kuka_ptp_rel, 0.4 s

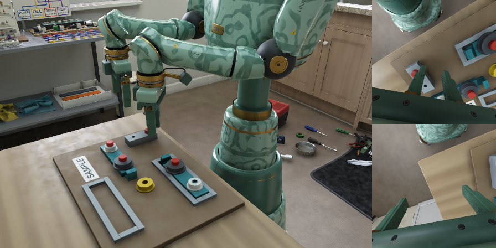R joints 10 -4 -12 93 43 -128 58, 383 -153 84, 0 0 -100, 0 100 0, 110. L joints 12 -4 -30 88 45 -124 39, 358 58 73, 0 0 -100, 57 82 0, 33. Torso joints 532. Base. Camera 611 773 490, -38 -79 -48, -90 43 0

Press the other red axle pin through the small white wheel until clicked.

R: PTP_REL {A1 -0.02, A2 0.05, A3 -0.06, A4 -0.06, A5 -0.04, A6 0.15, A7 -0.03}
L: PTP_REL {A1 4.85, A2 -1.16, A3 -7.68, A4 -6.75, A5 1.35, A6 4.09, A7 5.41}
